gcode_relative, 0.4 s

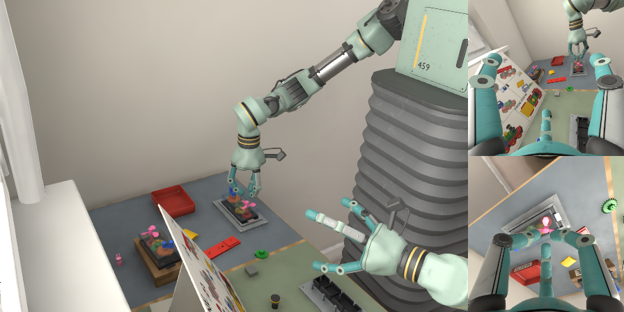R 485 -210 97, 0 0 -100, 79 61 0, 18, tips 0 -19 145, 14 8 144, -14 8 144. L 483 156 232, 44 -90 -7, -87 -44 23, 142, tips 0 82 147, 71 -41 147, -71 -41 147. Base. Camera 895 666 723, -34 -81 -47, -92 38 1

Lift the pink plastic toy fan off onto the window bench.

T1 G91 G1 X0.1 Y0.1 Z-11.1 A-0.2 B-0.2 C-0.3 S28.2
T1 M100 (thumb) 0.0 -3.8 1.4
T1 M100 (index) 5.6 3.2 2.8
T1 M100 (middle) -5.6 3.6 2.9
